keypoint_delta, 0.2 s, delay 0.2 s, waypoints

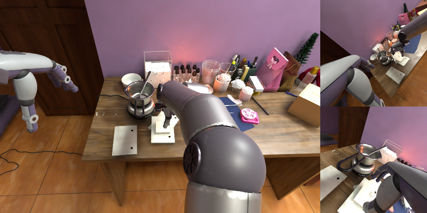R 22 549 483, -17 98 -2, -18 -1 98, 70, tips 17 10 137, 27 95 138, 6 96 138, -11 30 87. L -233 286 285, 0 100 0, -25 0 -97, 106, tips 17 12 136, 28 -115 137, 5 -116 138, -18 -116 134. Camera 634, 1 71 70, 100 -2 0

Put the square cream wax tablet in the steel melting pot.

R497551499501499495500499504t500497500i500500500m500500500r500500502 L500500500
